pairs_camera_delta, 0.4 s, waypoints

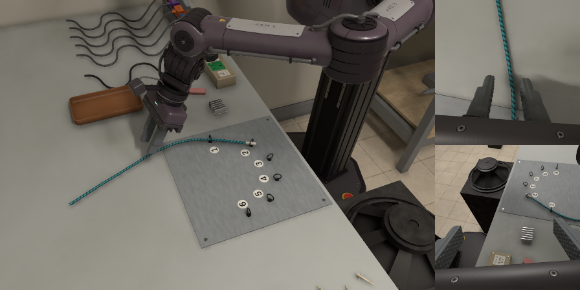R -29 -354 927, 52 85 1, -77 48 -43, 110. L -154 -5 881, -42 77 48, -47 -64 60, 32. Camera 1493, 2 -69 -73

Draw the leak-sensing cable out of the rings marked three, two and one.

R: position x=+0 y=+0 z=+0 rotation rx=+0.0 ry=-0.1 rz=+0.1 | L: position x=+99 y=-36 z=+41 rotation rx=+0.6 ry=+16.4 rz=+14.2
